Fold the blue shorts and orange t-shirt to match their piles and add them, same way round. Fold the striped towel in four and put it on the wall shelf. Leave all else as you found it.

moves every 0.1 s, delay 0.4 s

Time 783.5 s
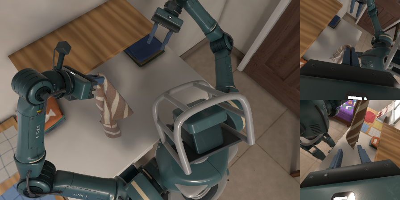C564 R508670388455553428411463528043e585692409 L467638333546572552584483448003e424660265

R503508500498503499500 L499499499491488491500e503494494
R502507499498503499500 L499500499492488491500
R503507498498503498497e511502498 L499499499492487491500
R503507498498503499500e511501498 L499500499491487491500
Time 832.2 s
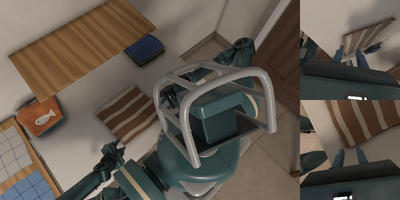C564 R522761364465593488453494588036e604690403 L469759317522569568456445571038e418676234

R486496494499516495500e472508503 L492493523494509514503e500475547
R486497494499516496500 L492494524494510513500e504475547
R486497493499516497503 L492496524494510512500e507474545
R487497493499515497500 L493497524493510511500e510476543
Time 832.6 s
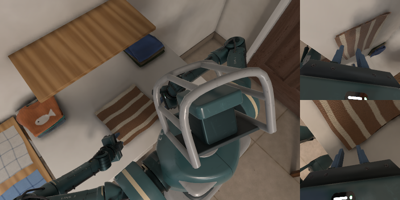C564 R517759362472596493472499596039e593693405 L466756325516578560474445579038e415666252

R487498493500515498500 L494497523493510510500e512478538
R488499493500514499500 L496499522493510508500e515480537
R489500494500513499504 L497501521493510506503e516482534
R489500494500513500500 L497501521494510506500e518484533
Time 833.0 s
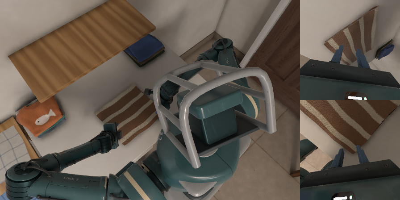C564 R511757359477597497496502600039e582696405 L463753335508586551497449586041e418655271

R489501494500513500500 L497502521494510506500e520485532
R489501494500513499500 L497502521493511506500e521488531
R489502494500513499500 L498503522493511506500e519494528
R489502493501513500500 L498503523494511506500e516500524
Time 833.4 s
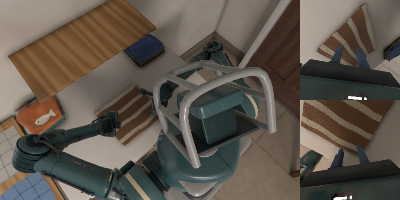C564 R506757356480598501517502599043e573700404 L461753345505591540516459590044e425647287

R490502493501512500500 L499504523494512506500e511508520
R489503493500512500500 L499504523493512506500e505515516
R489504493500513500503 L499506523493512506500e503521515
R489505493501513500500 L499507524494513506500e503526515
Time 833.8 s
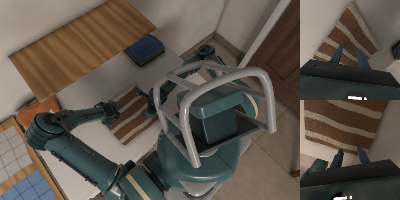C564 R501758353482598506536502593043e565704401 L460754355502595531534471589044e433644299

R490505493501513501500 L500507525494513506500e505528516
R490505493501513501500 L500507525494513507500e508527517
R490505493501512501500 L501508524494513506500e510527517
R491505494501510500500 L501507520495511505500e508524512
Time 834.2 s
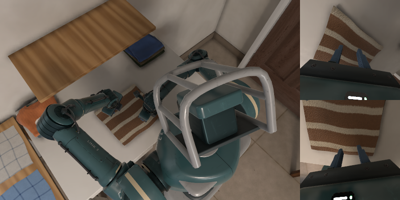C564 R497759350484598510554500584046e557708397 L460756365498598521552483584044e435653306

R494504496500507500500 L500506515496508503500e506520508
R497502497500504500500 L500503508498504502500e503513504
Le501503501
hold
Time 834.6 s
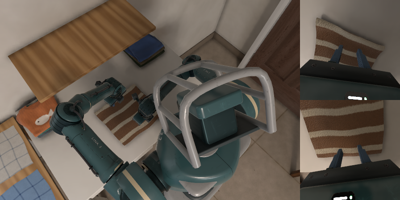C564 R492762347485598514568500573046e551711393 L460759375492599512568496573044e439664313

hold
R500503500 L500504500501501501504
R500507500500501501504 L500508500501502501506
R499512500500502501500 L502512500501502501500
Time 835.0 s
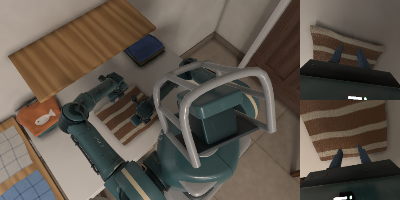C564 R491763346486598515572499569046e550712392 L460761378490599510572500570044e440667314

R499515500500502500500 L502515500502502502500e500513501
R499517499e501504498 L502517500e498518499
R499516499e503506497 L501516499
R499513500500501501500e503506497 L501513500
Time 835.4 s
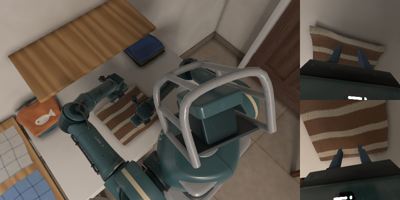C564 R491765346486598515573500568046e551714391 L460763378490599511573500568050e440669314

R500509499 L501509500
R500505500500500500500 L500504500
R500501500
hold
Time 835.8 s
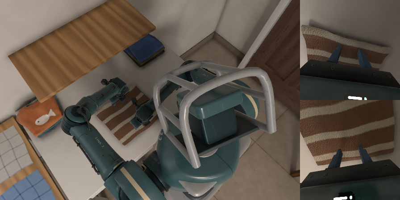C564 R491772346486598516574500567050e552716390 L461770378488598513574500567050e440675314

hold
L500501500
R500501500 L500502500
R500503501 L500503500
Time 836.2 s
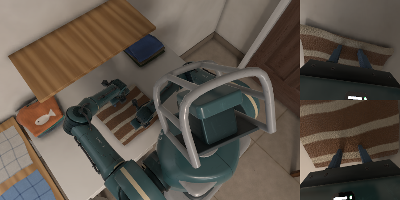C564 R491773346486598516574500567050e552717390 L461771378488598513574500567050e441676314

R500504501 L500503500
R499504501 L500503500
R499504500 L499503500
L499503501
L499503501
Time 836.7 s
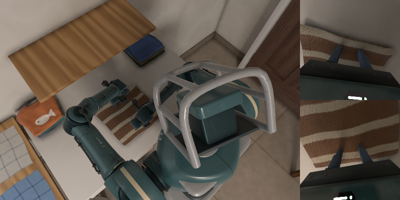C564 R491774346486598515574500567050e552717390 L461772378488598513574500567050e441677315

R500503501
hold
L499503500
hold
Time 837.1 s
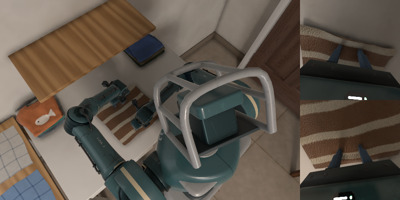C564 R490775346486598516574500567050e552717389 L461773378488598513574500567050e441677315

hold
hold
R499503501500500500496 L499503500500500500496
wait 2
R500504501
R500503501500500500495 L499503500500500500496
hold
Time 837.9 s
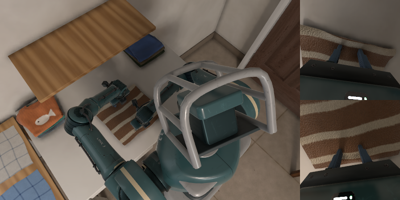C564 R490775346485598515574501567046e552717389 L461773378488598513574500567046e441677315

hold
R500504501
R500504501500500499496 L499504500500500500495
hold
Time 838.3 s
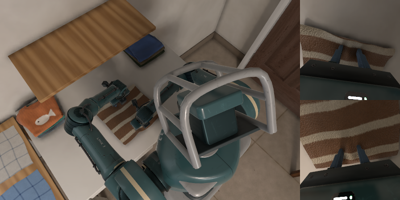C564 R490775346485598515574501567042e552717390 L461773378488598513574500567043e441677315

L499503500
R501503500
R501503500500500500496 L499503500500500500496
R500504501
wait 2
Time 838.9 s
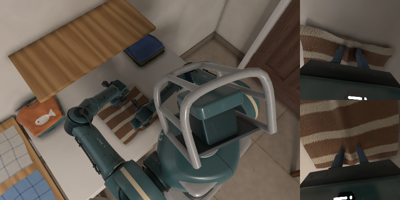C564 R490775346486598515574500567038e552717389 L461773378488598513574500567038e441677315

R501503501500500500495 L500504500499500500495
hold
R500504500
R500504500500500499500
R500504500500500499496 L499503500500500500496
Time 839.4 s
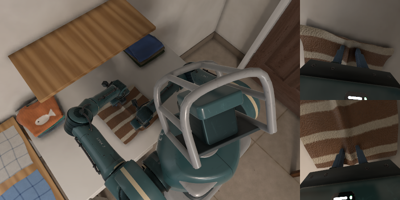C564 R490775346485598515574501567031e552717390 L461773379488598514574500567031e441678315

hold
R501503501
hold
R501504501500500500495 L499504500500499500495
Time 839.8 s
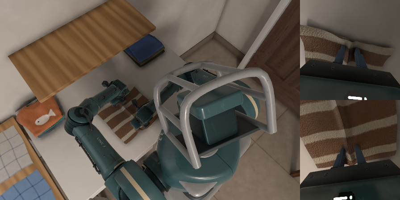C564 R490775346485598515574501567027e552717389 L461773379488598513574500567027e441678315

hold
L500503500500500500500
hold
R501504500500500499496 L499503500500500500495
hold
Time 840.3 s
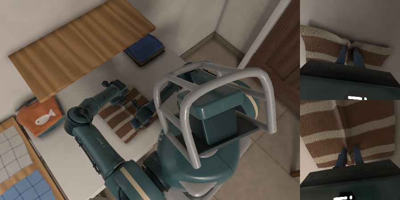C564 R490775346485598515574501567022e552717389 L461773379488598513574500567022e441678315

L499504500
hold
R500504500500500500490 L499503499500500500491
R500504500500500500490 L499503499500500500491
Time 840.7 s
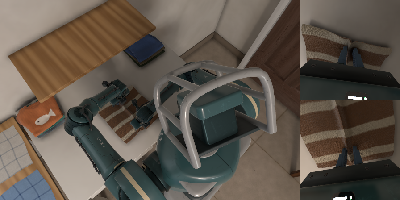C564 R490775346485598516574500567019e552717389 L461773379489598513574500567018e441678315

R501504500499500499494 L499504500500500500495
R501504500499500499494 L500504500499500500495
R501504501500500500495
R501504501500500500495 L499503500
hold
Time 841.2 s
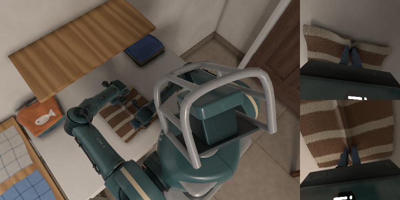C564 R490775346485598516574500567010e552717389 L461773378489598514574499567009e441678314

hold
hold
hold
hold
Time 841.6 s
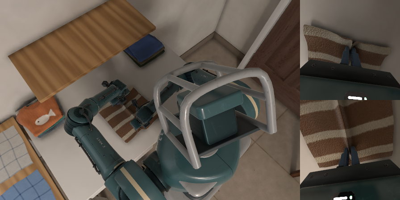C564 R490775346485598515574501567009e552717389 L461773378489599513574500567007e441678314

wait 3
R502499500500500499500 L500499500
R503493499 L500493499500500501500
R503485498 L501485499501500501500
R503479496 L503478498
R504477495500500499500 L503476497501500501500
R505477495 L503477496
R505477495 L504477496501499501500e498480497
